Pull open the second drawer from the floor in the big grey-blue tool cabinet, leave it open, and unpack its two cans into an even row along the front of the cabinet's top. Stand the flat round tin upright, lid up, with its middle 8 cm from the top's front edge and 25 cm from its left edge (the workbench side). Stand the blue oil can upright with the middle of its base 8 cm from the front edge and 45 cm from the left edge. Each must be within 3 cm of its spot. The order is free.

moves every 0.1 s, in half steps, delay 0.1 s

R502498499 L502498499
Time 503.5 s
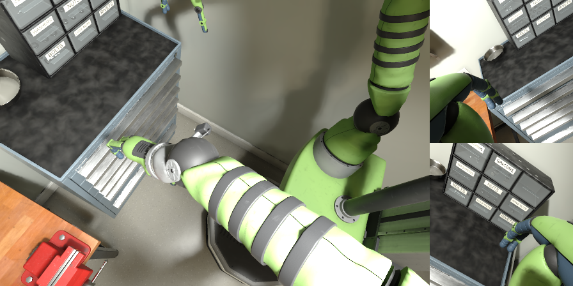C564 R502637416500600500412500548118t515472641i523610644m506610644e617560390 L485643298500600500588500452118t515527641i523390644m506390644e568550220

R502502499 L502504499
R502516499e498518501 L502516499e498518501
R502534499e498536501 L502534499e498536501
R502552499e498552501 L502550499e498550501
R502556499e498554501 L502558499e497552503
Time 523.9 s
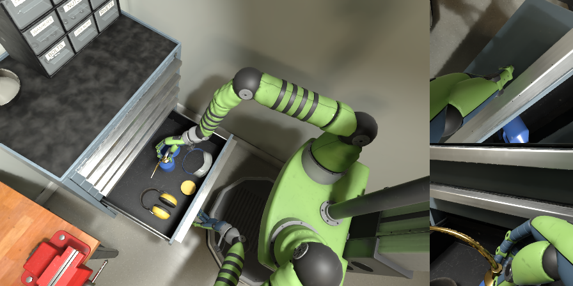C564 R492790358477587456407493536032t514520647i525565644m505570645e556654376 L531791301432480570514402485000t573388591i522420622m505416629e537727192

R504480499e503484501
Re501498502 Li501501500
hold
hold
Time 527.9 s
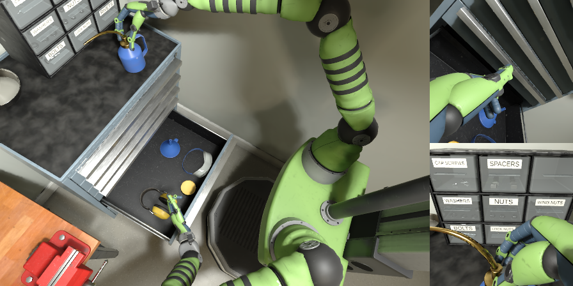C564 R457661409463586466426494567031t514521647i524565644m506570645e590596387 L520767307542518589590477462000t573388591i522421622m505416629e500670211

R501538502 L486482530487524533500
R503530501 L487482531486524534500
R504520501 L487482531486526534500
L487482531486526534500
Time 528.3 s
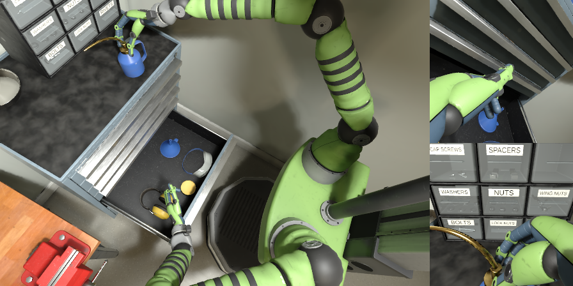C564 R456668409462586467427493568031t515521647i524565644m506570645e588599388 L517765312550535579586491450000t573388591i522421622m505416629e498661219

L486484530486524534500
L487484531486524534500
L489486526488520529500
L492488521490518522500
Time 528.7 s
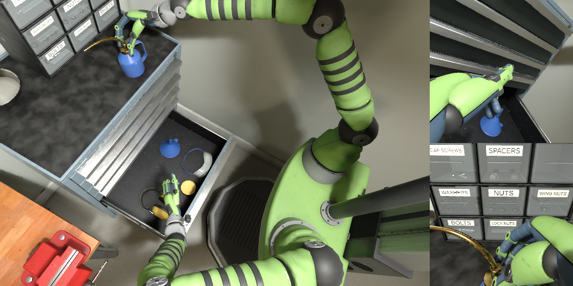C564 R456668409461586467427493568031t515520647i525565644m506569645e588599388 L515763316552553567578504437000t573388591i522421622m505416629e497651227

L496492514494510514500
L500494506496506508500
hold
L502498499
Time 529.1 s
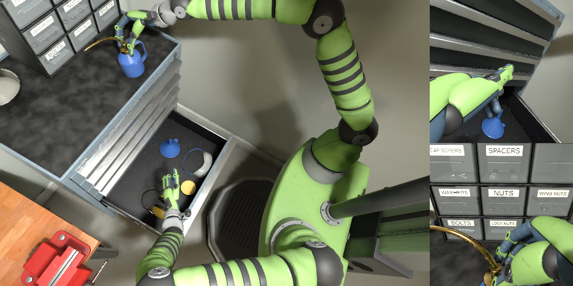C564 R456668409461586467427493568031t515520647i525565644m506569645e588599388 L514762318551560562573507432000t573388591i522421622m505416629e497646231

Rt505540496
hold
hold
Lt500500501
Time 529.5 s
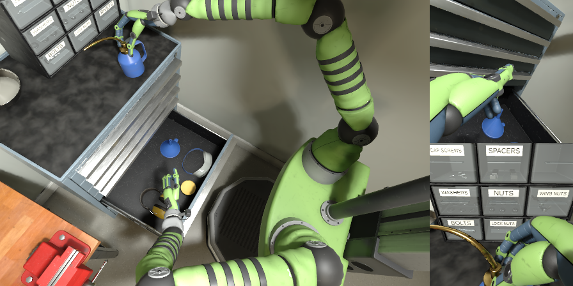C564 R456668409461586467427493568030t516521648i525565644m506569645e588599388 L514762318551560562573507432000t573388591i522421622m505416629e497646231

Lt510511507i500496506m500499502
Lt516547529i500487515m500493506
Lt496587547i501480518m501485510
Rt501539495 Lt447612542i501477513m501483509
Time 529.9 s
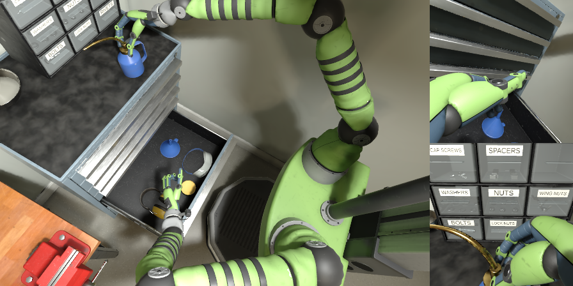C564 R456668409461586467427493568030t518521648i525565644m506569645e588599388 L514762318551560562573507432000t588418611i522410634m505411634e497646231

Lt435589520i501487506m501483507
Li500493502m501488504
Lt483521495i500497501
Lt489508497
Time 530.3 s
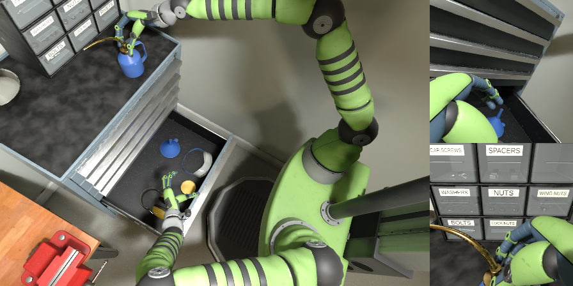C564 R456668409461586467427493568031t517521648i524565644m506569645e588599388 L514762318551560562573507432117t524523643i523391644m506390644e497646231

hold
R504512499t500520499i497488496m500489495 Lt494495501i500505500m500505500
Rt501500500i500499500m500499500 Lt498495502
Rt500499500i500501500m500501500 Lt500494501i500505500m500505500
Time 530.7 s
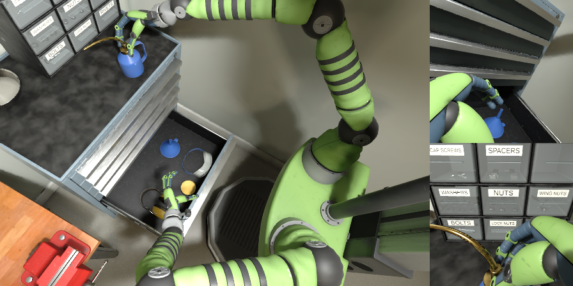C564 R456668409461586467427493568032t517519648i524564644m506569645e588599388 L514762318551560562573507432117t515524642i523393644m506392644e497646231

Rt500500501i500502500m500502500 Lt500495501i500505500m500505500
R502510499t500500501i500503500m500502499 Lt500497500i500505500m500505500
Rt500499500i500504500m500503499 Lt500493502i500505501m500503500
Rt499491499i499511501m500507500 Lt500500499i500501500
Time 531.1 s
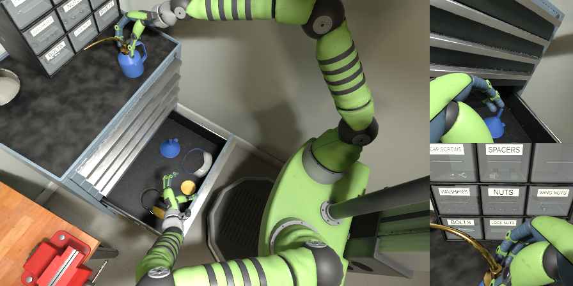C564 R456668409461586467427493568038t517516648i525567643m506571644e588599388 L514762318551560562573507432105t515519643i523399644m506399644e497646231

Rt498483497i499517500m500511500 Lt500501499m500501500
Rt498479495i499516499m500511499
Rt499489497i499508499m500506499
R504498499t500497499i499501500
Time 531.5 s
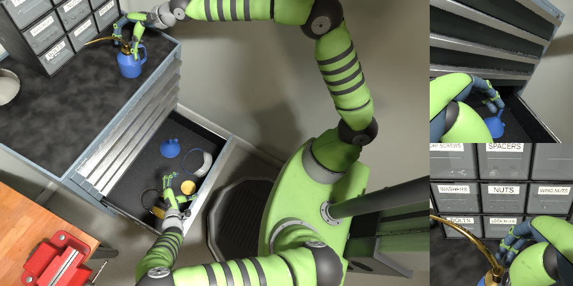C564 R456669409462586467427494568073t515497644i524585643m506584644e587599388 L514762318551560562573507432104t515518643i523399644m506399644e497646231

Rt500501500
R508488504 L501502504500504500500
R517468514 L502508508500512500500
R528450521 L503516516500524500500
R533438525 L503524522501534502500
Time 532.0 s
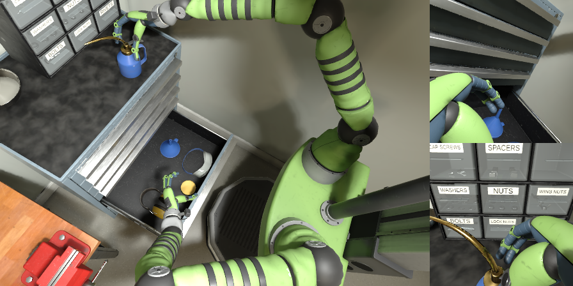C564 R457668410462586467427494568072t515497644i523584643m506584644e588598388 L514763319553560560571507430104t515518643i523399644m506400644e497647232

R540438521502498499500 L505528528501540502500
R549440516503496497500 L505530528500542500500
R566446504507490496500 L507532527500542500500
R587452491510484493500 L507532527500544500500
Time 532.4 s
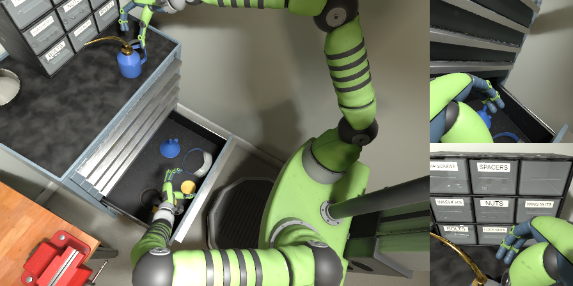C564 R464657414463587467426493567072t515497644i523584643m506584644e595593390 L515768322565560547554508416104t515518643i523399644m506400644e496651243

R605466475513478489500 L505530528500544500500
R613480460515476489500 L505530530498544501500
R611502452517474488500 L507530529500542500500
R607520445519474486500 L509532529500542500500
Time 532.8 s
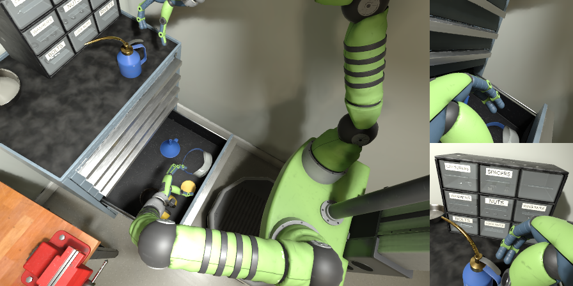C564 R481651411471591470418493557072t515497644i523584643m506584644e610584390 L516774326576559527529508404104t515518643i523399644m506400644e496657259

R601536441519474486500 L509532529501544502500
R598542438519474486500 L507532529501544502500
R598544438517474486500 L509530529501542502500
R600544437517472486500 L508530527498540501500
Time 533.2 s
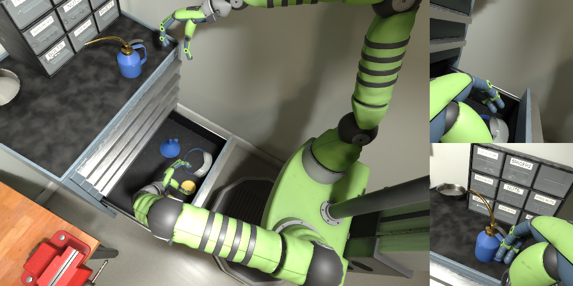C564 R500656401482596478410493543072t515497644i523584643m506584644e624577387 L518780331580560506501508400104t515518643i523399644m506400644e500666274

R598544438517474486500 L510524524498536501500
R594542439517474486500 L509520520500530500500
R581536445515478489500 L506512513500520500500
R565528459512482490500
